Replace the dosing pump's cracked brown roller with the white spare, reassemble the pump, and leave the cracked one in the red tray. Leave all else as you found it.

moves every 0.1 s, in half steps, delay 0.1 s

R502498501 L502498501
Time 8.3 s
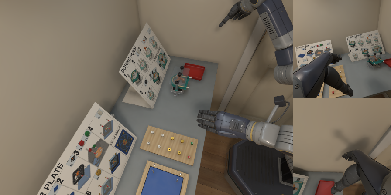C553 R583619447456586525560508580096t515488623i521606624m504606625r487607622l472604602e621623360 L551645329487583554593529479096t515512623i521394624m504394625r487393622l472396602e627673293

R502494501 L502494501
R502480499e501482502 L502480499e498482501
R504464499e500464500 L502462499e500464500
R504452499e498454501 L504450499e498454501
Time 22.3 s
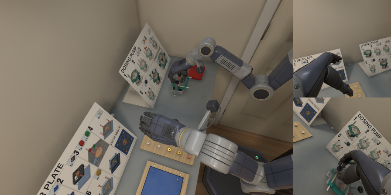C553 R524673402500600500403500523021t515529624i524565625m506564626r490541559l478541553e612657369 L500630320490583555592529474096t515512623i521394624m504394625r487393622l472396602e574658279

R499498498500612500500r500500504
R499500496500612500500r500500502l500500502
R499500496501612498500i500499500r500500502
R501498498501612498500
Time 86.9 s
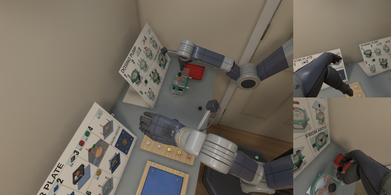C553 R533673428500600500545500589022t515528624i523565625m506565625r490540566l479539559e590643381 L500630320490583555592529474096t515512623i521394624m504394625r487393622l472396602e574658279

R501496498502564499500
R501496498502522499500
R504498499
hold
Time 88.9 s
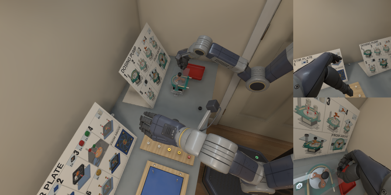C553 R533673428501600499441501580012t516533624i523561625m506560625r490540560l479540554e615658383 L500630320490583555592529474096t515512623i521394624m504394625r487393622l472396602e574658279

R502500499501388502500
R502498499501388502500i500494498r500501498l500501498
R502498499500388500500
R502498499500388500500
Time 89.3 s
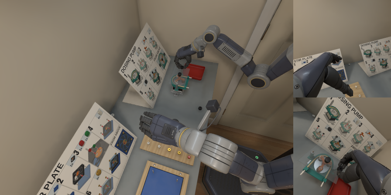C553 R533673429501600500401501510012t516533624i524561625m506560625r490542557l478541552e615656392 L500630320490583555592529474096t515512623i521394624m504394625r487393622l472396602e574658279

R501498498498388501500i499495498r499501499l500501499
R501498498498388501500
R501498498500388500500
R499498498501388502500
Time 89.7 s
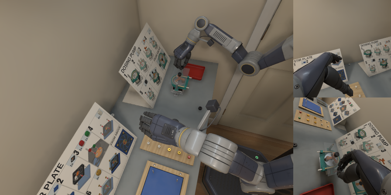C553 R533673429501600500426501433012t516533624i524561625m506560625r490542556l478542551e605644407 L500630320490583555592529474096t515512623i521394624m504394625r487393622l472396602e574658279

R499498498498392501500
R501498498498400501500
R501496498500434500500
R503496497501474502500
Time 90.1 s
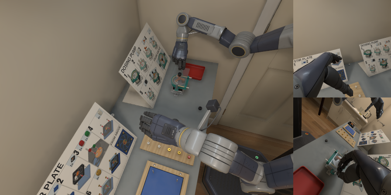C553 R533673429500600500492500400012t516533624i524561625m506560625r490543556l478542551e593626415 L500630320490583555592529474096t515512623i521394624m504394625r487393622l472396602e574658279

R503498497501494502500
hold
hold
hold
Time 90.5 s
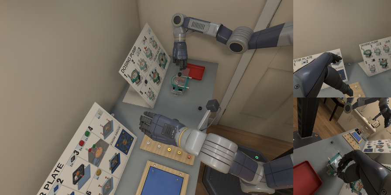C553 R533673429500600500498500400012t516533624i524561625m506560625r490543556l478542551e593626415 L500630320490583555592529474096t515512623i521394624m504394625r487393622l472396602e574658279

hold
hold
R503496495t498510497r500501500
hold
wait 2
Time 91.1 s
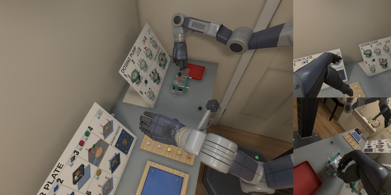C553 R533673429500600500498500400012t515533624i524560625m506560625r490543556l478542551e593626415 L500630320490583555592529474096t515512623i521394624m504394625r487393622l472396602e574658279

R503496495500504500500t499506498i499498499m500497499
R503496497500510500500t500501500i500499500m500499500
R501496498500524500500t500499500i500502500m500501500
R501498498500544500500t500498500i500503500m500503500
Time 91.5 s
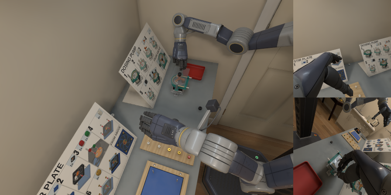C553 R533673429500600500492500400014t515531624i524561625m506560625r490543556l478542551e594629414 L500630320490583555592529474096t515512623i521394624m504394625r487393622l472396602e574658279

R503500497500574500500i500503500
R504500499500598500500
R506498498500608500500i501500500m500501500
R503498497500612500500t501500500i500500501m500502500r500499501l500499501
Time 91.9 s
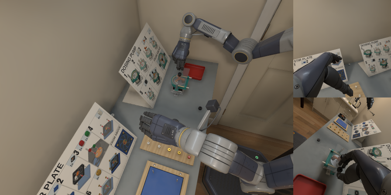C553 R533673428500600500446500416019t515529624i524564625m506563625r490543556l478542551e603641409 L500630320490583555592529474096t515512623i521394624m504394625r487393622l472396602e574658279

R501498498500612500500t500499500i500501500r500500503
R501498498500612500500r500498505l501498505
R501498498500610500500i500501500m500501500r500499504l501499504
R501498498500610500500
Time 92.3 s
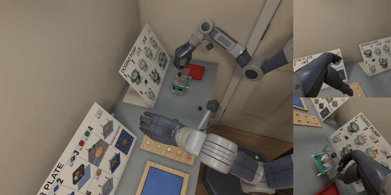C553 R533673428500600500400500494021t515529624i524564625m506565625r490542560l478540554e616656391 L500630320490583555592529474096t515512623i521394624m504394625r487393622l472396602e574658279

R501498498502612499500r500498504l500500502
R501498496502612499500
R499498496500612500500r500499503l500500502
R499498496500612500500r500500502
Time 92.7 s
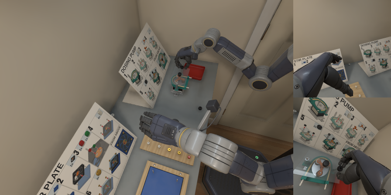C553 R534673428500600500429500570021t515529624i524565625m506565625r490540564l478540556e615658383 L500630320490583555592529474096t515512623i521394624m504394625r487393622l472396602e574658279

R499498498502612499500l501500502
R499498498501612498500
R499498498499612498500
R500498500499612498500l500500501
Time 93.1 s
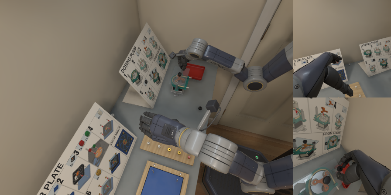C553 R533673428499600500504500600021t515529624i524565625m506565625r490540566l479540558e600651381 L500630320490583555592529474096t515512623i521394624m504394625r487393622l472396602e574658279

R500498500499612498500
R501496498500604500500
R501496498500564500500
R504498499500524500500
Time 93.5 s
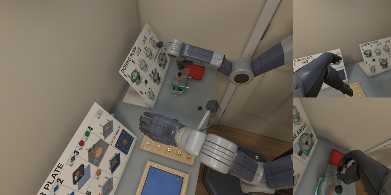C553 R533673428500600500573500569021t515529624i524565625m506565625r490540566l478540559e584637382 L500630320490583555592529474096t515512623i521394624m504394625r487393622l472396602e574658279

R504498499
hold
R502498499500498500500t500504500i499496500m500496500
Rt500505500i499495500
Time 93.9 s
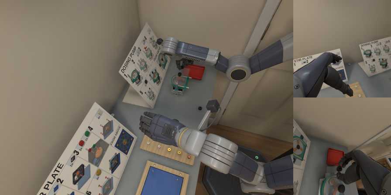C553 R533673428500600500576500565021t515529624i524565625m506565625r490540566l478540559e584636382 L500630320490583555592529474096t515512623i521394624m504394625r487393622l472396602e574658279

R502500501500498500500i500495500m500495500
R502500499500494500500t500504500i500501500m500495500
R502500499500488500500t500499500i500501500m500495500
R502500499500476500500t500503499i499496499m500500499
